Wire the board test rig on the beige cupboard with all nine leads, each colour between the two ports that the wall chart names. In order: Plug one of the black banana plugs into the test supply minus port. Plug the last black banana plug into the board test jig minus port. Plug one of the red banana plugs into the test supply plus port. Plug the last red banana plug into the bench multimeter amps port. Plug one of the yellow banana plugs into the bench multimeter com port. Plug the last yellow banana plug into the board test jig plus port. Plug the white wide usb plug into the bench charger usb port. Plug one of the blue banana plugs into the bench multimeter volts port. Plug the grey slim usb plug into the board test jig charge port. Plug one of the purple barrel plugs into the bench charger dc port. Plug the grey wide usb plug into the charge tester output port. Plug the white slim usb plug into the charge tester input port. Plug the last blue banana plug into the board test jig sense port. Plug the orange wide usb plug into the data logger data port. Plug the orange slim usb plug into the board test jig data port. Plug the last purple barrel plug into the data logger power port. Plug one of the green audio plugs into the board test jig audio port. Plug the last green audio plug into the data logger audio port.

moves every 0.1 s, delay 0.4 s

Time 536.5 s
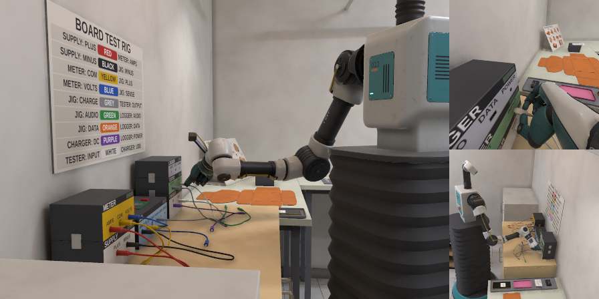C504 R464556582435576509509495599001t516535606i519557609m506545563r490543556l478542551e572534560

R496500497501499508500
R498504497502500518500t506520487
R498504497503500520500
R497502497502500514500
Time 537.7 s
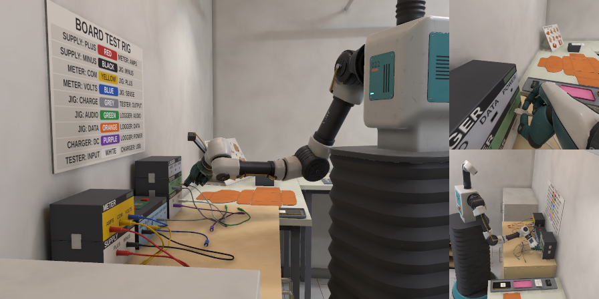C504 R463556582435576510510495599001t515535606i519557609m506545563r490543556l478542551e571534559

Rt501511495i502490494m500501500
R501498500500500499500t500507497i500493496r500500499
Rt500506497i501495497
hold
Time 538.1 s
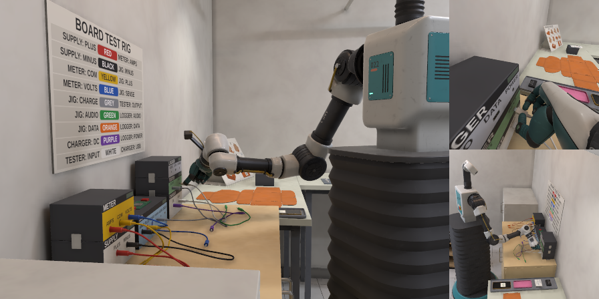C504 R464556581443582509509496600002t520534607i518557609m506545563r490543556l478542551e568533559

R501498498
Rr500500501
hold
hold
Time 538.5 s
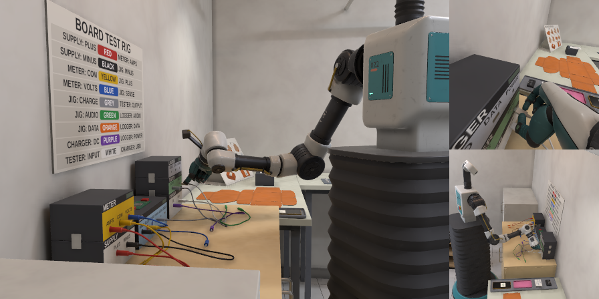C504 R465555582446584508508496600002t520534607i518556609m506545563r490543556l478542551e568533560

R501498500499498498500
R501497500499496497500
R501497500498495496500
R501497500499496497500
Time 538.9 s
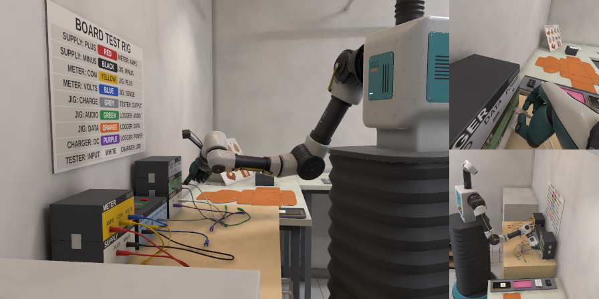C504 R465555582446584508508496600002t520534607i518556609m506545563r490543556l478542551e568533560

R500497500499497498500
hold
hold
hold
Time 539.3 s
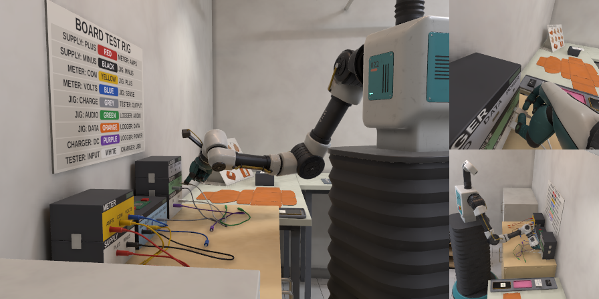C504 R465555582448585505504497600002t520534607i518556609m506545563r490543556l478542551e568532562

Rt499506497m500499501l501500501
Rt499507496
R499498499t499510494i501492495
R498498500t500511494i502491495
R498499500i502490494
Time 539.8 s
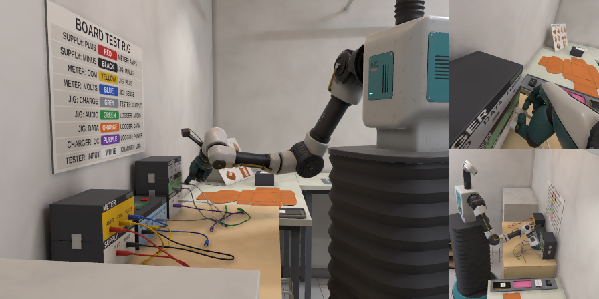C504 R465555582450586502502498600002t520534607i518556609m506545563r490543556l478542551e568531563

R498499500m500501499r500500499l500500499
R498498499
R497497498500500499500
R497497498500500495500t501513492i503488493
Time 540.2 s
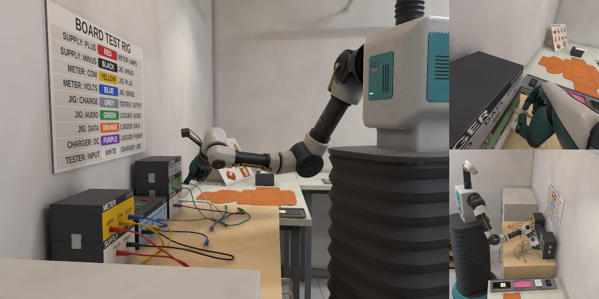C504 R465555582450586502502498600002t519534607i518557609m506544564r490543557l478542552e567531563

R496496499499500490500t501515491i503486492
R495495499498500485500t502517490i504485490
R495494499498500484500t502519489i504483489
R496496499499500492500t503521487i504481487
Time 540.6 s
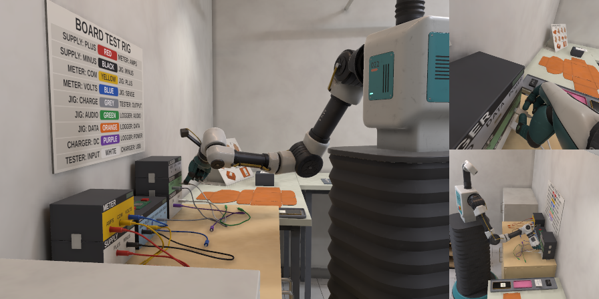C504 R464555582450587503502498600002t518534607i518557609m506545563r490543556l478542551e566531562

R498498499500500504500t504521486
R499501499502500512500
R500501499502499513500i504480486
R499499498501499505500
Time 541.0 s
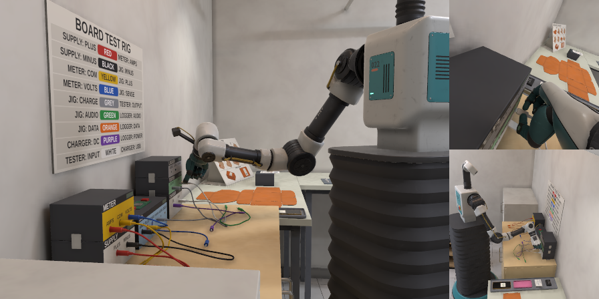C504 R464554582465594501502500600002t517534607i518557609m506545563r490543556l478542551e559529559

R497496498499500495500
R496495498498500488500
R496495499498500487500
R497497499499500496500
